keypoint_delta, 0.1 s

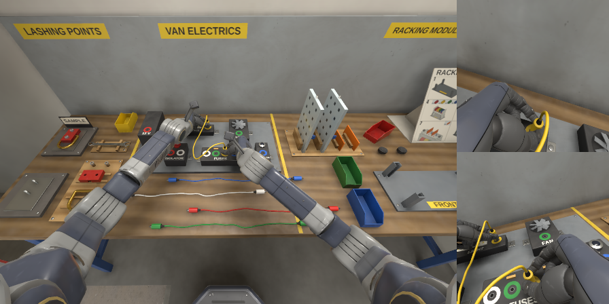R -9 536 482, -63 69 37, 48 -2 88, 2, tips 15 36 125, 15 62 126, 7 45 63, -10 43 57, -22 42 51. L -96 547 648, 64 65 40, 51 2 -86, 3, tips 15 -35 125, 16 -60 126, 7 -45 63, -10 -43 57, -21 -42 52. Base. Head 0 49. Camera 614, 0 75 66, 100 0 0

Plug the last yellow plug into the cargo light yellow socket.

R500503501502500502497501494t502516494i503483494m500500500r500500499l500500500 L501502500497499503501500496t501488496i501512496m500500500r500500499l500500500 B500500500 E500500
